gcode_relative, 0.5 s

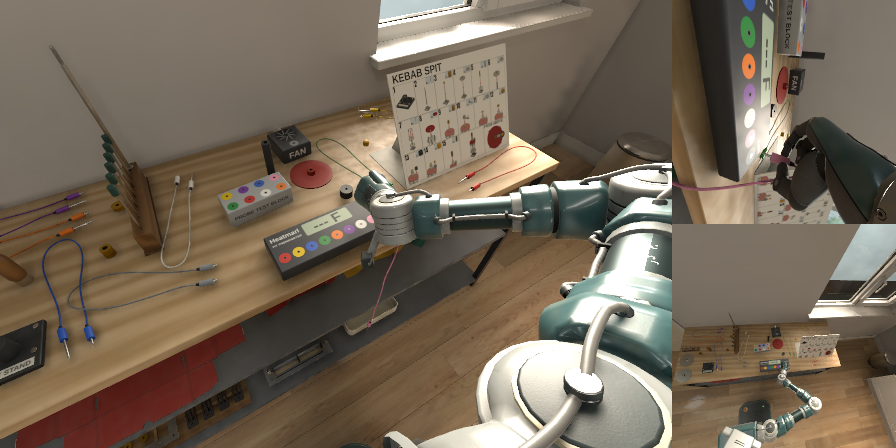R 511 -406 86, 26 -76 -59, 94 33 0, 1, tips 18 34 106, 20 56 109, 7 45 63, -10 43 55, -22 42 51. Base. Camera 119 -45 594, 57 -33 -76, -51 -86 0

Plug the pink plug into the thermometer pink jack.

G91 G1 X0.0 Y0.0 Z0.0 A0.0 B0.0 C0.0 S0.0
